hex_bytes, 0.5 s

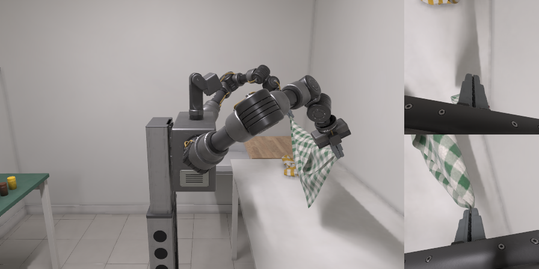R 475 352 1016, 50 83 24, 87 -49 -8, 3. L 483 350 1640, 52 82 -26, 74 -58 -35, 2. Base. Camera 1609, 0 26 96, 100 1 0

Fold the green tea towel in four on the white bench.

ACA6018AB8337FD801F369E755F72A86A7D8794FFF800800800
